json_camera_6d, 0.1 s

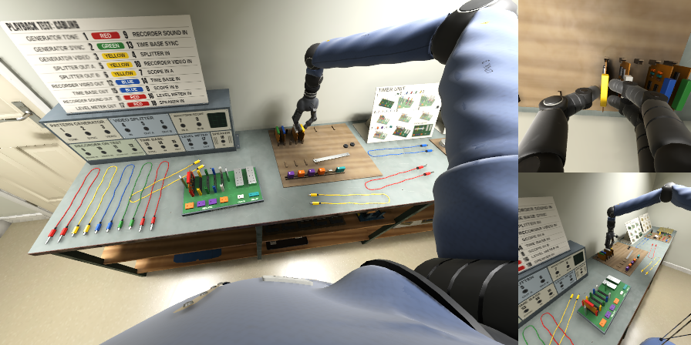R 249 -267 989, 0 61 79, -99 11 -8, 12, tips 0 -19 176, 15 16 178, -15 16 178. Base. Head -7 52. Camera 712, 0 -61 -79
{"arm": {"position": [0.249, -0.267, 0.989], "rotation": [0.138, 0.781, -0.609, -0.990, 0.111, -0.083], "gripper": 0.012, "thumb": [0.000, -0.019, 0.176], "index": [0.015, 0.016, 0.178], "middle": [-0.015, 0.016, 0.178]}, "base": [0.000, 0.000, 0.000], "head": [-0.122, 0.903]}

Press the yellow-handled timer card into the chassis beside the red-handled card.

{"arm": {"position": [0.249, -0.266, 0.991], "rotation": [0.139, 0.781, -0.609, -0.990, 0.112, -0.082], "gripper": 0.008, "thumb": [0.000, -0.015, 0.176], "index": [0.015, 0.013, 0.178], "middle": [-0.015, 0.012, 0.178]}, "base": [0.000, 0.000, 0.000], "head": [-0.122, 0.903]}
